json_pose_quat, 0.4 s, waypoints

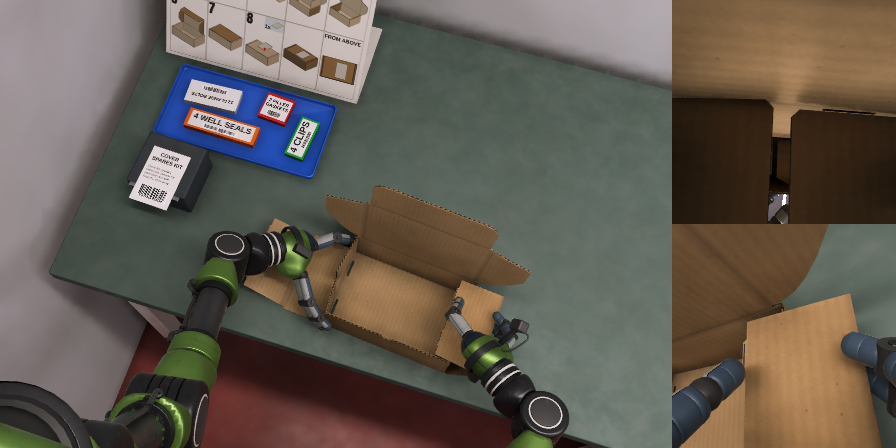R 514 -142 951, 73 25 -64, -6 -90 -42, 62, tips 0 -32 145, 12 41 145, -12 53 146. L 516 95 881, -6 -83 -55, 100 -8 1, 126, tips 0 84 139, 12 -87 139, -12 -88 137. Base. Camera 140 -10 2218, 34 11 -94, 30 -95 0
{"right": {"position": [0.514, -0.142, 0.951], "rotation": [0.188, -0.897, 0.112, -0.383], "gripper": 0.062, "thumb": [0.000, -0.032, 0.145], "index": [0.012, 0.041, 0.145], "middle": [-0.012, 0.053, 0.146]}, "left": {"position": [0.516, 0.095, 0.881], "rotation": [0.323, 0.648, 0.598, -0.344], "gripper": 0.126, "thumb": [0.000, 0.084, 0.139], "index": [0.012, -0.087, 0.139], "middle": [-0.012, -0.088, 0.137]}, "base": [0.000, 0.000, 0.000]}

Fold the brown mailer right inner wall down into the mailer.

{"right": {"position": [0.514, -0.136, 0.927], "rotation": [0.215, -0.892, 0.123, -0.378], "gripper": 0.018, "thumb": [0.000, -0.011, 0.140], "index": [0.012, 0.019, 0.144], "middle": [-0.012, 0.033, 0.147]}, "left": {"position": [0.516, 0.094, 0.880], "rotation": [0.321, 0.649, 0.597, -0.346], "thumb": [0.000, 0.077, 0.143], "index": [0.012, -0.086, 0.139], "middle": [-0.012, -0.081, 0.141]}}
